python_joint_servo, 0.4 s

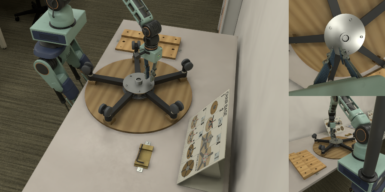R joints 8 51 -19 77 18 55 -98, 589 -203 98, -1 0 -100, -92 40 1, 20. Torso joints 387. Base. Camera 845 -1361 1116, -17 69 -70, 97 25 1
arm.servo_j([0.145, 0.883, -0.332, 1.351, 0.312, 0.964, -1.706])
arm.gripper.move(0.020)
torso.move(0.387)
base.move(0.000, 0.000, 0.000)

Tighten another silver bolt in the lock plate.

arm.servo_j([0.163, 0.944, -0.350, 1.273, 0.338, 0.981, -1.613])
